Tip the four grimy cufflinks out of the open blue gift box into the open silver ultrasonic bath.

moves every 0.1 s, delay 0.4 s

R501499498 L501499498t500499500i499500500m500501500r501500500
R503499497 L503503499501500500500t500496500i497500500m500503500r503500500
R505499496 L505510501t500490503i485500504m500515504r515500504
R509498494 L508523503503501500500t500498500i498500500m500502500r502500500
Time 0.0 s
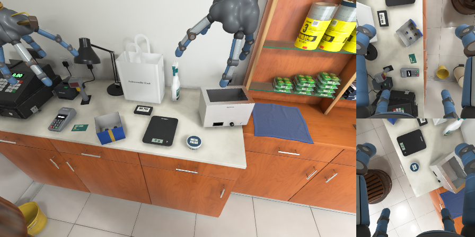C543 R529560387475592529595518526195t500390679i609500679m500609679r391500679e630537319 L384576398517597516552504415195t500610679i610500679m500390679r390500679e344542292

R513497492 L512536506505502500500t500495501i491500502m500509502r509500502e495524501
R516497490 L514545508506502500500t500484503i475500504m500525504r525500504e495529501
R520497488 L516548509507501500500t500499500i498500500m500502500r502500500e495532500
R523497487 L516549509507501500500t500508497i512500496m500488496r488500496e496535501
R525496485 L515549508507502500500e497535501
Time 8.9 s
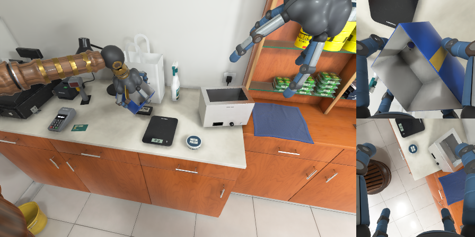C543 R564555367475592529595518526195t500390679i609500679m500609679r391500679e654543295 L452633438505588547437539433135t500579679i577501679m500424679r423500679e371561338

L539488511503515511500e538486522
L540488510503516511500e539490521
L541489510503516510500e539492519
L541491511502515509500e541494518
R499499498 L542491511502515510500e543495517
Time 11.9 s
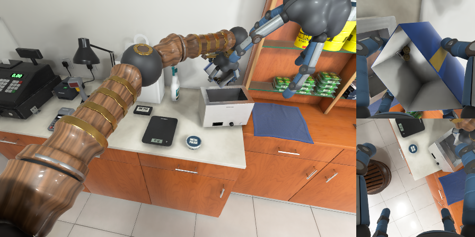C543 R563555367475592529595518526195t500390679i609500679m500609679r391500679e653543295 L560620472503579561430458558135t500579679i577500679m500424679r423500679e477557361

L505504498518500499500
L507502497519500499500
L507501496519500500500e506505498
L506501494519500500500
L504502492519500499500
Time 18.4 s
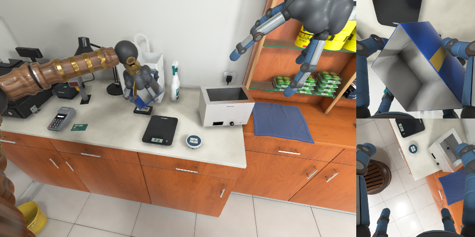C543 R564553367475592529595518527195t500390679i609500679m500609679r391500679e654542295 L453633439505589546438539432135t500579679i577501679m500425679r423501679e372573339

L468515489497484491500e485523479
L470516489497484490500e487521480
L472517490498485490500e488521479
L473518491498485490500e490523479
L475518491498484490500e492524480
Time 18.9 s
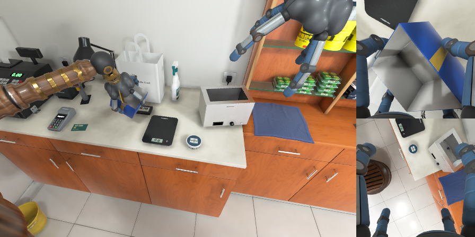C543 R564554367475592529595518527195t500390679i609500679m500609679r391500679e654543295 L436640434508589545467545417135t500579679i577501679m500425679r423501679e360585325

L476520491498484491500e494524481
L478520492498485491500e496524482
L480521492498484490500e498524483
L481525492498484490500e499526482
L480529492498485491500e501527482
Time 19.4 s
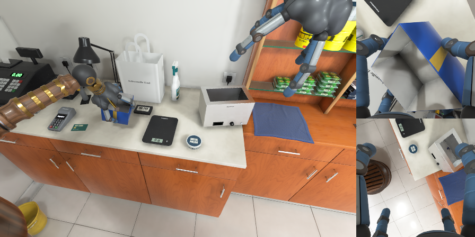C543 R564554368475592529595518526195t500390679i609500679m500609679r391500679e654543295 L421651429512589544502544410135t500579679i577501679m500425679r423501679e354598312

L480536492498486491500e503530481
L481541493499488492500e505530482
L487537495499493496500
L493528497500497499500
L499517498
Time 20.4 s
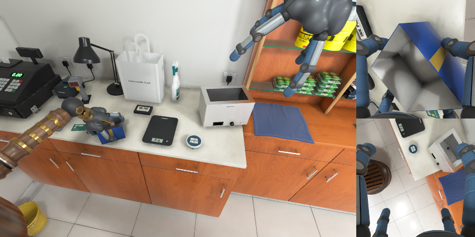C543 R564554368475592529595518526195t500390679i609500679m500609679r391500679e654543296 L406681425517588545543535417135t500579679i576500679m500425679r423501679e355621296

Lt500494500i490500500m500510500r510500500
L501500499t500499500i499500500m500500501r500500501
L501499499t500501500i501500500m500499500r499500500
L500498499t500502500i501500500m500499500r499500500
L500493498t500502500i502500500m500499500r498500500
L500487497t500503500i502500500m500498500r498500500
L499476494t500507500i509500500m500491500r492500500e494488501
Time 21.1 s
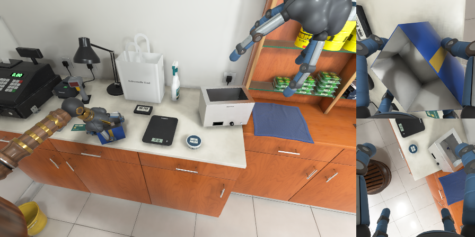C543 R564554368475592529595518526195t500390679i609500679m500609679r391500679e654543296 L406681425516588545543534417138t500580679i578500679m500422679r421500679e355621296

L497467491t500512500i513500500m500486500r487500500e490483499
L496459487500501499500t500516500i517500500m500483500r484500500e489482495
L494456483t500517500i517500500m500482500r483500500e488482491
L493457479t500515500i517500500m500482499r483500499e487481488
L491459475501501499500e487483484
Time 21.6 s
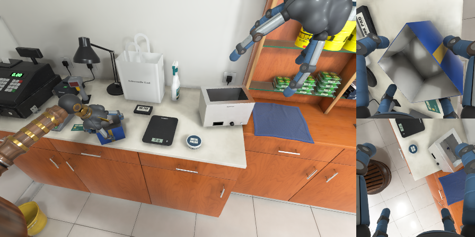C543 R564554368475592529595518526195t500390679i609500679m500609679r391500679e654542295 L405672422516588545543535417156t500589679i587500679m500414679r413500679e352617294

L490461472t500504500e487484480
L489463470e488485479
L488467468e489487477
L488471469e491489477
L491479476e494493483
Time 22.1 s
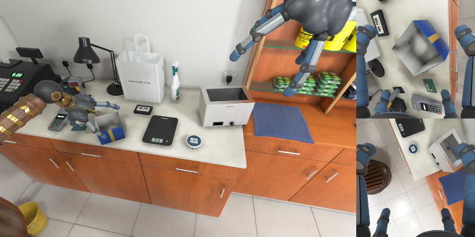C543 R564554368475592529595518526195t500390679i609500679m500609679r391500679e654543296 L400649411518587546543536417195t500610679i609500679m500390678r391500678e345607285

L495487484e496495490
L498495492e498497496
hold
L501499499
hold
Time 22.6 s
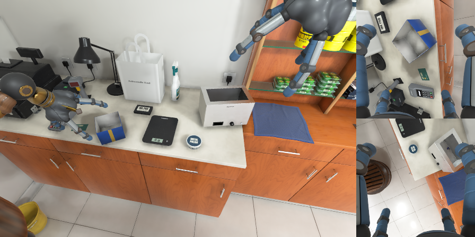C543 R564554368475592529595518526195t500390679i609500679m500609679r391500679e654543296 L395636397518587546543536417195t500610679i610500679m500390678r390500678e340602273

hold
hold
L502498499
L504498499
hold
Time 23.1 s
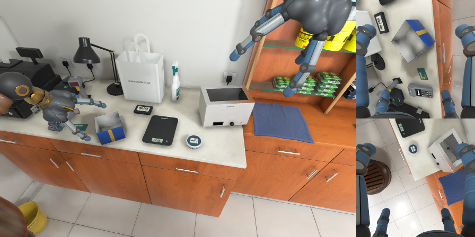C543 R564554368475592529595518526195t500390679i609500679m500609679r391500679e654543296 L394636397518587546542535417195t500610679i610500679m500390678r390500678e340602272

hold
hold
hold
hold
hold
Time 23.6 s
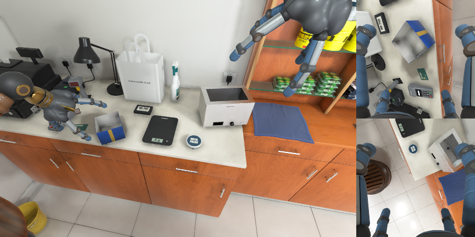C543 R564554368475592529595518526195t500390679i609500679m500609679r391500679e654543296 L395636397518587546542535417195t500610679i610500679m500390678r390500678e340602273

hold
hold
hold
hold
hold
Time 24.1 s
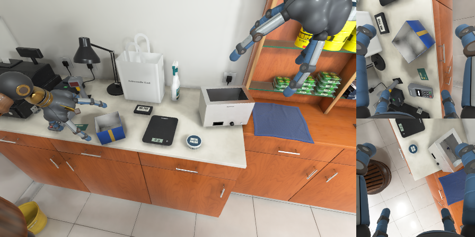C543 R564554368475592529595518526195t500390679i609500679m500609679r391500679e654543296 L395636397518587546542535417195t500610679i610500679m500390678r390500678e340602273

hold
hold
hold
hold
hold
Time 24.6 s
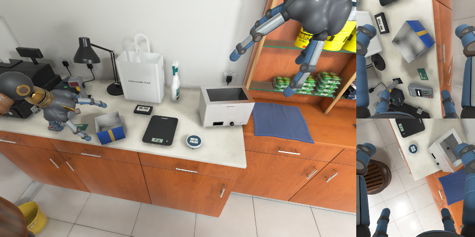C543 R564554368475592529595518526195t500390679i609500679m500609679r391500679e654543296 L395636397518587546542535417195t500610679i610500679m500390678r390500678e340602273

done
